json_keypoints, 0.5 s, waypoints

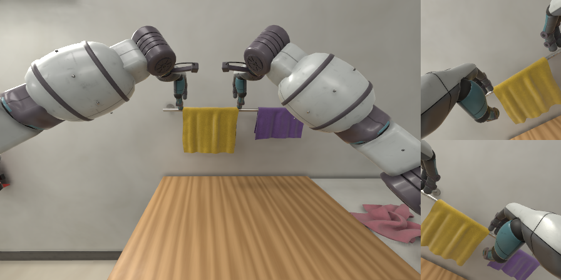R 887 -115 677, 53 0 -85, 85 1 53, 49, tips 21 23 153, 30 93 154, 6 93 154. L 886 119 672, 52 0 -85, -85 0 -52, 50, tips 21 -23 154, 30 -93 155, 6 -93 154. Base. Head 0 18. Camera 246 0 709, 95 0 -31, 0 -100 0
{"right": {"points": [822.8, -115.2, 778.5, 857.7, -116.0, 658.5, 916.3, -115.0, 695.6], "thumb": [21.3, 23.3, 152.9], "index": [30.0, 93.3, 154.5], "middle": [6.0, 93.0, 154.3]}, "left": {"points": [823.7, 118.8, 774.7, 856.3, 119.1, 653.9, 916.4, 119.1, 690.7], "thumb": [21.1, -22.5, 153.6], "index": [29.8, -93.3, 154.5], "middle": [5.8, -93.4, 154.0]}, "base": [0.0, 0.0, 0.000], "head": [0.001, 0.314]}

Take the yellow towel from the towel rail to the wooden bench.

{"right": {"points": [903.4, -114.4, 744.2, 972.4, -115.5, 639.6, 1018.7, -114.4, 695.1], "thumb": [21.3, 21.3, 152.9], "index": [30.0, 94.3, 154.5], "middle": [6.0, 93.7, 154.3]}, "left": {"points": [906.8, 109.7, 743.2, 974.1, 109.4, 637.4, 1021.3, 109.7, 692.3], "thumb": [21.3, -22.4, 153.6], "index": [29.8, -93.5, 154.6], "middle": [5.8, -94.0, 154.5]}}
